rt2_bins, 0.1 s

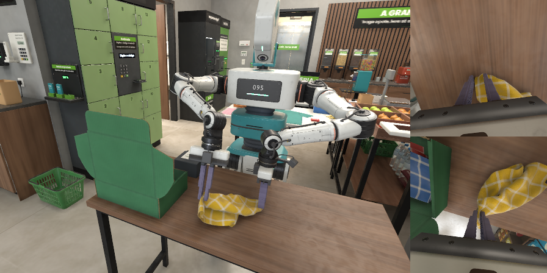R 612 -54 93, 31 0 -95, -18 98 -6, 10. L 450 122 15, 1 0 -100, 100 5 1, 29. Base. Camera 1186 205 558, -85 -38 -36, -42 91 2

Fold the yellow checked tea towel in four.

0 128 128 128 128 128 128 245 127 128 128 128 127 128 208 128 128 128
